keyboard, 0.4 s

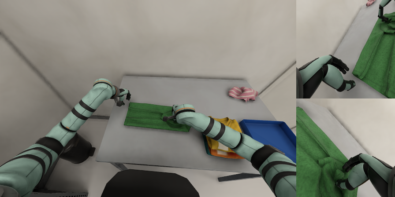R 145 559 333, 0 100 0, 11 0 99, 32, tips 12 17 105, 18 62 105, 4 62 105. L -134 506 404, -1 100 0, -49 0 -87, 30, tips 13 -18 104, 17 -61 106, 4 -60 105. Base. Camera 592, -1 77 64, 100 1 0

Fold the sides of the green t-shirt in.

R> f1 x10 thumb 0 6 0 index 0 -4 0 middle 0 -4 0
